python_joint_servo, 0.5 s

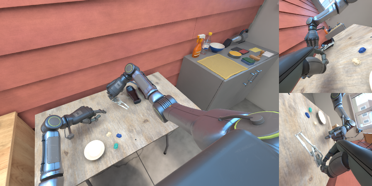R joints 43 17 58 63 -89 -119, 768 -190 82, 46 23 -86, -44 90 0, 2, tips 18 41 148, 19 69 150, 8 53 75, -12 51 67, -26 50 60. L joints 28 -6 78 47 -73 -61, 664 -30 46, 13 -35 -93, -33 87 -37, 0, tips 39 -93 112, 34 -131 144, 6 -48 76, -12 -44 70, -26 -45 65. Torso joints 765. Camera 128 -41 738, 62 -35 -70, -49 -87 0
right.servo_j([0.752, 0.289, 1.015, 1.092, -1.548, -2.079])
right.gripper.move(0.002)
right.move_thumb(0.018, 0.041, 0.148)
right.move_index(0.019, 0.069, 0.150)
right.move_middle(0.008, 0.053, 0.075)
right.move_ring(-0.012, 0.051, 0.067)
right.move_little(-0.026, 0.050, 0.060)
left.servo_j([0.484, -0.098, 1.362, 0.825, -1.276, -1.061])
left.gripper.move(0.000)
left.move_thumb(0.039, -0.093, 0.112)
left.move_index(0.034, -0.131, 0.144)
left.move_middle(0.006, -0.048, 0.076)
left.move_ring(-0.012, -0.044, 0.070)
left.move_little(-0.026, -0.045, 0.065)
torso.move(0.765)

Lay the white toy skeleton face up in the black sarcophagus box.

right.servo_j([0.771, 0.432, 0.895, 1.147, -1.338, -1.946])
right.gripper.move(0.000)
right.move_thumb(0.019, 0.052, 0.145)
right.move_index(0.021, 0.057, 0.146)
right.move_ring(-0.012, 0.051, 0.066)
left.move_thumb(0.039, -0.093, 0.113)
left.move_middle(0.006, -0.047, 0.077)
left.move_little(-0.026, -0.044, 0.065)
